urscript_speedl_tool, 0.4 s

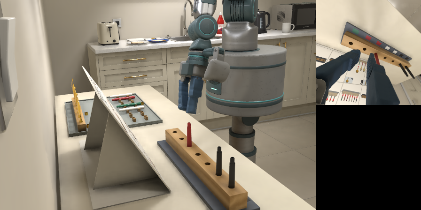R 86 305 907, -19 93 -31, 54 -16 -83, 22. Base. Camera 444, -1 30 95, 100 4 0

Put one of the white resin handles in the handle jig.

speedl(in_tool([0.044, -0.198, -0.048, -0.08, 0.62, 0.20]), a=5)
rq_move(191)
set_base([0.000, 0.000, 0.000])
